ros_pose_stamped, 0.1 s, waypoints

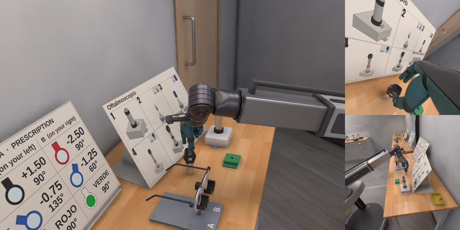R 634 397 114, 0 0 -100, 74 -67 0, 42, tips 16 19 122, 24 76 123, 6 76 123, -9 31 78, -19 32 70. Base. Camera 125 1097 646, 57 -70 -44, -79 -61 -5
pose: {position: {x: 0.6342, y: 0.3973, z: 0.1137}, orientation: {x: 0.915, y: 0.404, z: -0.002, w: 0.001}}
gripper: {position: 0.0423}
thumb: {thumb_x: 0.0155, thumb_y: 0.0189, thumb_z: 0.1220}
index: {index_x: 0.0236, index_y: 0.0760, index_z: 0.1230}
middle: {middle_x: 0.0064, middle_y: 0.0763, middle_z: 0.1228}
ring: {ring_x: -0.0086, ring_y: 0.0313, ring_z: 0.0778}
little: {little_x: -0.0185, little_y: 0.0318, little_z: 0.0702}
base: {forward: 0.0000, left: 0.0000, turn_left: 0.000}

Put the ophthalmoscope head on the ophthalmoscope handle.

pose: {position: {x: 0.6339, y: 0.3963, z: 0.0926}, orientation: {x: 0.915, y: 0.404, z: -0.001, w: 0.000}}
gripper: {position: 0.0195}
thumb: {thumb_x: 0.0150, thumb_y: 0.0315, thumb_z: 0.1220}
index: {index_x: 0.0236, index_y: 0.0632, index_z: 0.1230}
middle: {middle_x: 0.0064, middle_y: 0.0639, middle_z: 0.1229}
ring: {ring_x: -0.0086, ring_y: 0.0312, ring_z: 0.0773}
little: {little_x: -0.0183, little_y: 0.0320, little_z: 0.0707}
base: {forward: 0.0000, left: -0.0006, turn_left: 0.000}
